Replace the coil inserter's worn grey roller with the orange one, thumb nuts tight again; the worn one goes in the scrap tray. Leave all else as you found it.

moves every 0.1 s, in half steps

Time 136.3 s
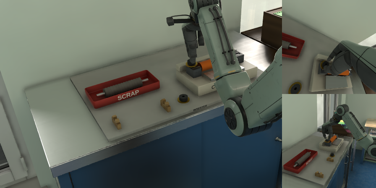C531 R532628517501600500487501599009t520537649i521577650m508552590r487549579e556627424

R500500500500410502500t500506498i501492498m500500498r500500499
R500500502500410502500t499502500i500498500m499500500r500500501
R500498500500410502500t500502500i500497500r500499500
R502498500500410502500t501510497i501491497m500500498r500500498
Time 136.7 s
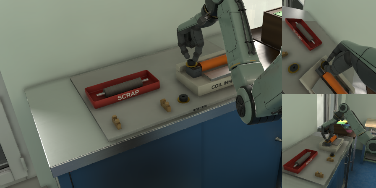C531 R532628516502600500427501568005t519540648i521574650m508552589r487548580e564624431

R502500500498410502500t500499500i500500501m500500501r501500500
R500500502498418502500t500503499i500497499m501500500r500501500
R500498502500452502500t499494502i499506502m500500502r500500502
R500498500500484502500
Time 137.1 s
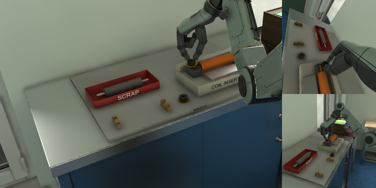C531 R532628517501600500404501527002t519541648i521572649m508552589r487549580e568615440

hold
hold
R500512500
R500524500500508500500
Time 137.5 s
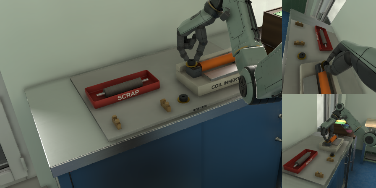C531 R532630517500600500404500528005t519539648i521573650m508552590r487548580e568616440

R500518500500538500500
R500514500500572500500
R500514500500588500500
R500514500498590500500t501500501
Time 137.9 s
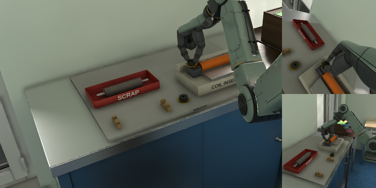C531 R532630517500600501426499567005t518539648i521573650m508552590r487548580e566623431

R500514500498590500500t502500501
R500514500500590498500
R500514500500590498500t502500500i499501501
R500514500498590498500t502500500
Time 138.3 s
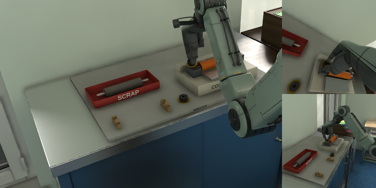C531 R532630517499600500493500600005t519539649i521573650m508552590r487548580e558628424

R500514500498590498500
R500514500498590498500
R500512500498584498500
R500502500498552498500
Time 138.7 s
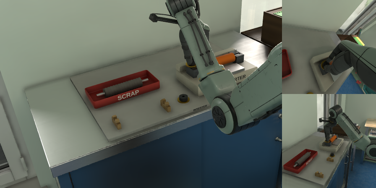C531 R532629517500600500553500585006t520538649i521573650m508552590r487548580e548625425

R500490500498512498500
R500490500498464498500
R500494498500424500500
R503498496500410500500t499500500
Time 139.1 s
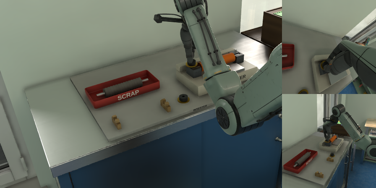C531 R532628517501600499520500598006t520539649i521574651m508552590r487548580e551626425

R502500500500410500500
R500500502500410502500
R500500500500410502500
R500498500500410502500
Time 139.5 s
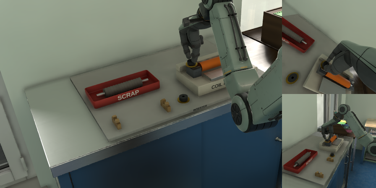C531 R532628517502600500461501592006t520539649i521574651m508552590r487548580e561626427

R500498500500408502500
R500498500500408502500
R500500502500410502500
R500502502497422504500
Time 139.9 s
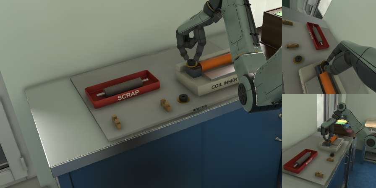C531 R532628517501600500408501539006t520539649i521574651m508552590r487548580e567619436

R502512500498456502500
R502520500500498502500
R500514498500544502500i500499500
R500514498500576500500
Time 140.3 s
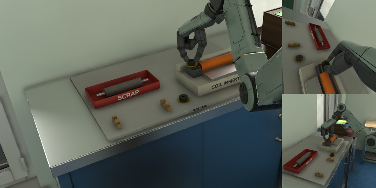C531 R532630517500600500412500548006t518539649i521574651m508552590r487548580e568619437

R500514500500588500500i500499499
R500514500498592500500
R500514498498592498500
R500512498498590498500t502501500
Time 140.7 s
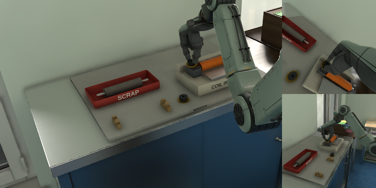C531 R532630517500600500463500593006t518539649i521574650m508553590r487548580e562627426

R500512500500590500500
R500512500500590498500t503501500
R500512500500590498500
R500512500500590498500
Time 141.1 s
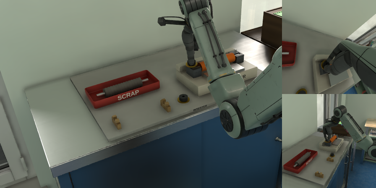C531 R533630517499600500530500595006t519538649i521574650m508553590r487548580e553627423

R498508500498580498500
R498496500498546498500t502501499i500498500
R500488500
R500490500t502501499i500498500
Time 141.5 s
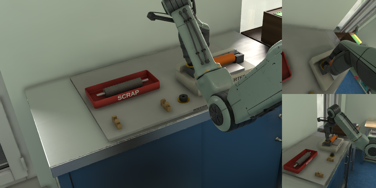C531 R532629517500600500556500583005t521539648i521573650m508552590r487548580e547623426

Rt499500500i500500501
hold
Ri500501500
R500500500500488500500
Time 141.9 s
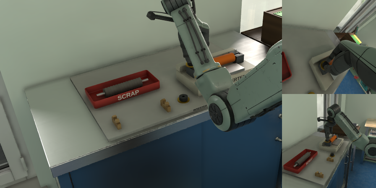C531 R532628517500600500554500584005t520539648i521573650m508552590r487548580e546623426

R502500500500454500500
R502500500500422500500
R502498500500410500500
R502498500500410502500
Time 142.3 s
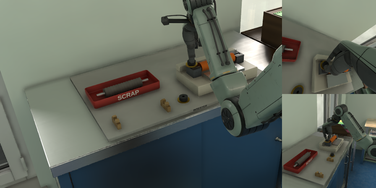C531 R533628517501600500500500600005t520539648i521573650m508552590r487548580e554627424

R500500500500412502500
R500500500500412502500
R500498500500410502500
R500498500500408502500
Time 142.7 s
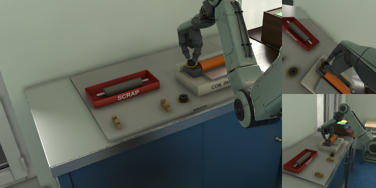C531 R532628517502600500437501577005t520539648i521573650m508552590r487548580e563625429

R502500500500408502500
R502500502498408502500
R500504502498428502500
R500514500500464502500
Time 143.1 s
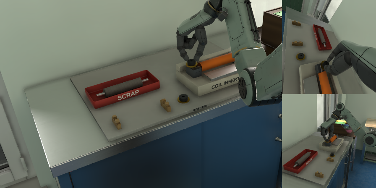C531 R532629517501600500404501529005t520539648i521573650m508552590r487548580e567616439

R500520498500508502500
R500514498500552502500
R500514498498580500500t500500501
R500514500498588500500
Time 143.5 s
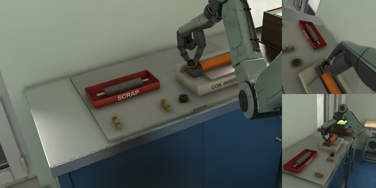C531 R532630517500600500424500565005t518539648i521573650m508552590r487548580e566622433

R500514500498590500500t501499501
R500514498498590498500
R500514498500590498500t502499500
R500514500500590498500
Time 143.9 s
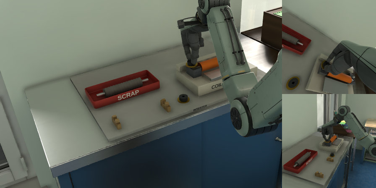C531 R532630517500600500482500598005t518539648i521574650m508552590r487548580e560628424

R500514500498590498500
R500514500498590498500t502499501
R500514500500590498500t503499501
R500506498500572498500i499501501
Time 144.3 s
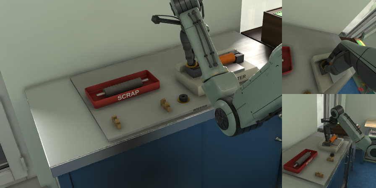C531 R532630517500600501547500588005t519539649i521573650m508552590r487548580e550626424

R498496498498538498500
R500490500498494498500
R502492500500448500500
R502494500500418500500t499500499i500500499
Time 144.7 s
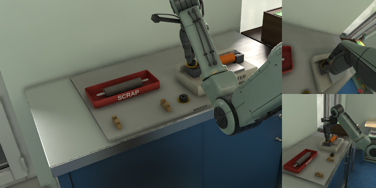C531 R532629517501600500530500595007t521538649i521574651m508552590r487548580e549625425

R502496498500410500500t498501499i500499499
R500498500500412502500
R500500502500412502500
R500500502500412502500
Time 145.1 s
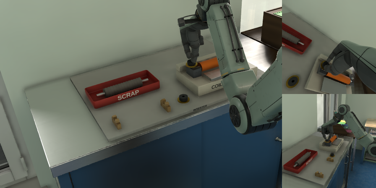C531 R532629517501600500463501593005t519539648i521573650m508552590r487548580e559627426

R500500500500410502500
R502498500500408502500
R502498500500408502500
R500500500498408502500
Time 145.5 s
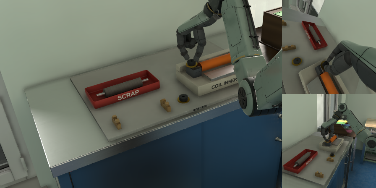C531 R533629517501600501411501547005t519539648i521573650m508552590r487548580e566621434

R500508500498436502500
R500518502500476502500
R500518500500522502500
R502516498498564500500
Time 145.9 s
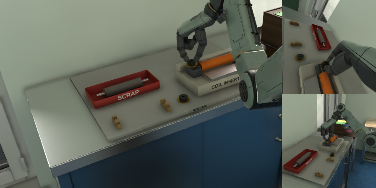C531 R532630517500600501409500541005t519539648i521573650m508552590r487548580e568618438

R502516500498584500500i500502501
R500516500498590500500
R502516500498590498500t501502500i500499500m500500499r500500499
R502516500498590498500t501506499i500495499m500500496r500500497
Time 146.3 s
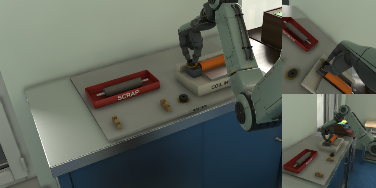C531 R532630517500600501455499589005t519539648i521572650m508553590r487548580e563626427

R500516498498590498500r500500496
R500516498498590498500t501505499i500496499m500500496
R502516498498590500500t501502500i500498500m500500496r500500496
R502516498498592500500i500499500r500501497
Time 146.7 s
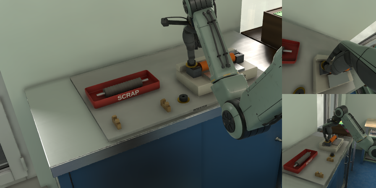C531 R532630517499600501521499598003t519541648i521572650m508553584r487548575e554628423

R500516498496590497500t501500500r500501498
R500506498496562497500t500499500m500500501r500500501
R500494498498526498500i500501500m500500502r500500502
R500492498m500500503r500500503
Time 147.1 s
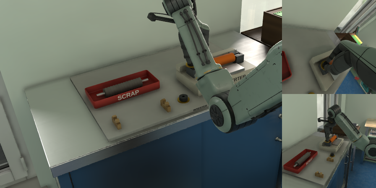C531 R532629517500600500555500584004t519540648i521572650m508553585r487549575e547624426

Rt500499500m500500505r500499505
R500496500t500499500m500499504r500499504
Rt500499500m500500503
hold
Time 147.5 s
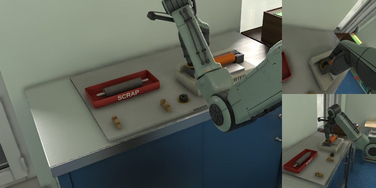C531 R532628517500600500555500584005t519539648i521573650m508552589r487548579e547623426

hold
R500500500500462500500
R500500500500422500500
R502498498500410500500
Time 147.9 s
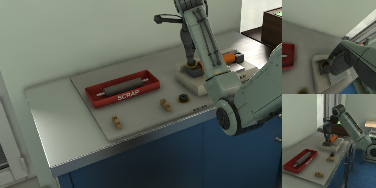C531 R532629517501600500520500598005t519539648i521573650m508553590r487548579e551626424

R502498498500410500500
R500500500500412502500
R500500500500412502500
R500500500500410502500
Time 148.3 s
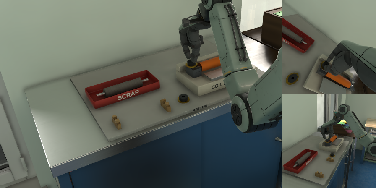C531 R532629517501600500454501589005t519539648i521573650m508553590r487548579e561627426

R502500500500408502500
R502498502500408502500
R500498500498408502500
R500504500498422502500
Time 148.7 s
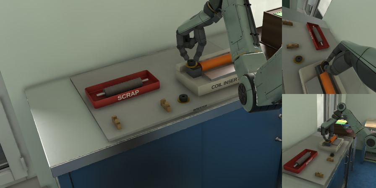C531 R532629517501600500408501539005t519539648i521573650m508553590r487548580e567619436

R500514500500458502500
R500520500500502502500
R502514498500548500500
R502514498500578500500i499501500
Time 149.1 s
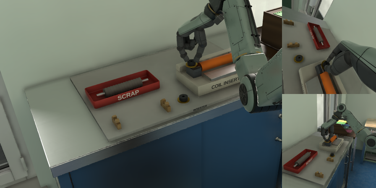C531 R532630517500600501414500551005t518539648i521573650m508553590r487548580e567619436

R500514500500588500500t501499501
R500514500498590500500
R500512500498590500500t502499501i500501501
R500514498500588498500
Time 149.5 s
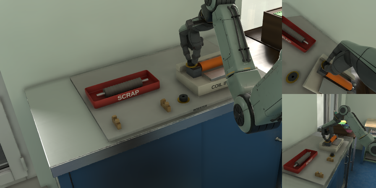C531 R532630517500600500457500590005t518539649i521574650m508553590r487548580e562627426

R500514500500588498500
R500514500498590500500
R500514500498590498500t502499500
R500514500498590498500i499501500
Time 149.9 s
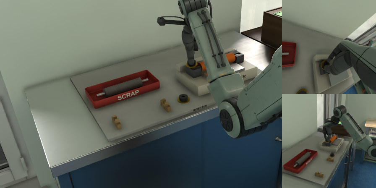C531 R532630517499600500531500595005t519539649i521573650m508553590r487548580e553627424

R500508498500576498500t502499500
R498496498500542498500
R500490500498498498500t502499501
R502490500498450498500
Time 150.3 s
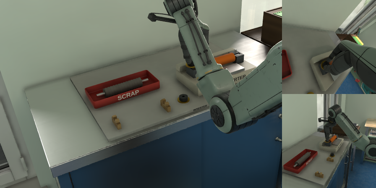C531 R532629517500600499546500589007t521538649i521574650m508553590r487548580e547624426

R502494498500420500500t499500500
R502498498500412500500
R500500500500412500500i500499500
R500500502500412502500
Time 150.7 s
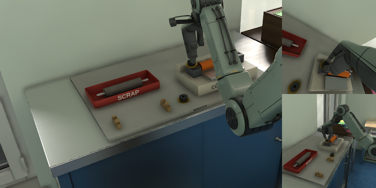C531 R532629517502600499481501598006t520538649i521574650m508553590r487548580e557627425

R500500502500412502500
R500498500500410502500
R502498500499408504500
R502498500499408504500
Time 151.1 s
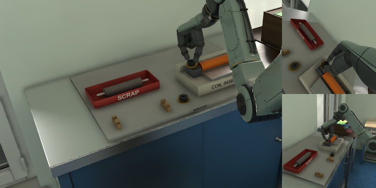C531 R533629517501600500422501563006t520538649i521573650m508553590r487548580e565623431

R500498500500408502500
R500506500500432502500
R500518500498472502500
R500518500498518500500
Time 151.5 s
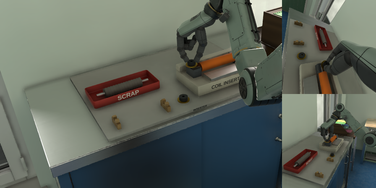C531 R532630517500600500405500530006t520538649i521573650m508553590r487548580e568616439

R500514498500560500500t500501500i500501500
R502514498500582500500t500501500
R502514500498588500500
R500512500498590500500
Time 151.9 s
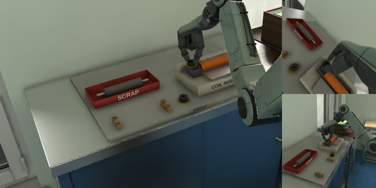C531 R532630517500600500432500574006t518539649i521574650m508553590r487548580e565625430

R500512500500592498500
R500512500500590498500t502501500
R500512500500590498500
R500512500498590498500
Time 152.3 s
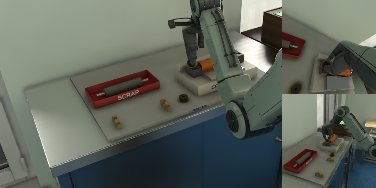C531 R532630517500600500503500600006t519539649i521574650m508553590r487548580e557628423

R500512500498590500500t502501500
R500512500500590498500
R500504500500566498500
R500492500498530498500i499500501
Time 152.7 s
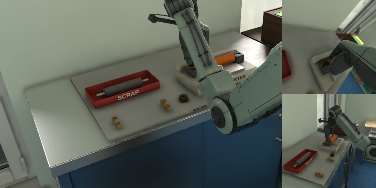C531 R532630517500600501552500585006t519539649i521574650m508553590r487548580e548625425

R500488500
hold
Rt499500500
Ri500500499
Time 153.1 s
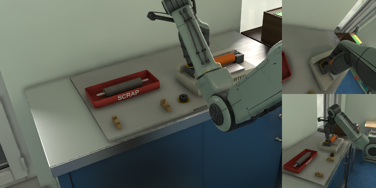C531 R532629517500600500555500583005t520539649i521574651m508553590r487548580e547623426

hold
R500500502500476500500
R502500500500438500500
R502500498500416500500
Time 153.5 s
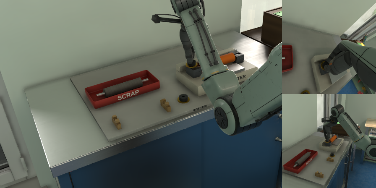C531 R532629517501600499527500596005t520539649i521574650m508553590r487548580e550625425

R502498498500410502500
R502498500500410502500
R500500500500412502500
R500500500500412502500
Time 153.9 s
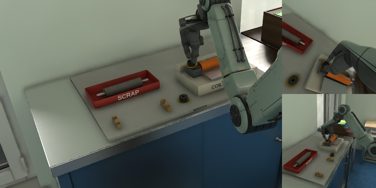C531 R532629517501600499460501592005t520539649i521574650m508553590r487548580e560627426

R502500500500410502500
R502498500500408502500
R500498500500406502500
R500500502500412502500
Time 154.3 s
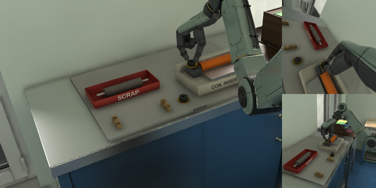C531 R532629517501600500410501544005t520539649i521574650m508553590r487548580e566620435

R502510502500444502500
R502520500498484502500
R500516498498530502500
R500514498500568500500t500499500
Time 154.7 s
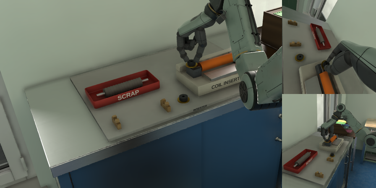C531 R532630517500600500410500545005t518540649i521574650m508553590r487548580e568618437

R500514498500586500500
R500514500500590500500
R500514500498590500500
R500512498498590500500t502499501i500500501
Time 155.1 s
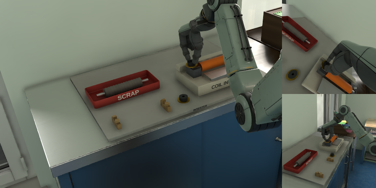C531 R532630517499600500458500591005t518539648i521574650m508553590r487548580e563626427

R500512500500590498500t503499501
R500514500500590498500
R500514498498590498500t503499500
R498514500498590498500
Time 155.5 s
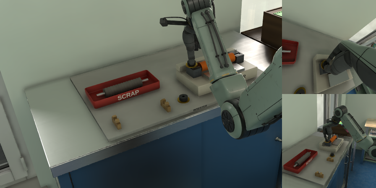C531 R533630517499600500524500597005t519539649i521573651m508553590r487548580e554627423

R498512500498584498500
R498502498500556498500
R498492500500518498500
R500490500498468498500
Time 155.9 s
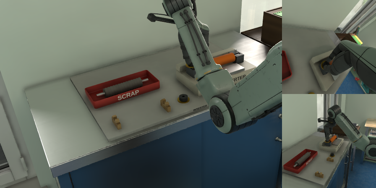C531 R532629517500600500550500587006t521538649i521574651m508553590r487548580e547624425

R502492498498428500500t499500500
R502496498500414500500i500500499
R502498500500412500500
R500500502500412502500t499501500
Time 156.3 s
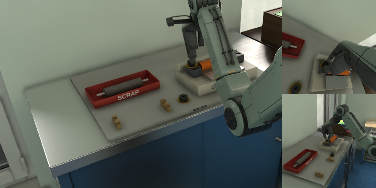C531 R532629517502600499487501599006t520538649i521573650m508553590r487548580e556627424

R500500500500412502500
R502500500500412502500
R502498500499410504500
R500498500499408504500
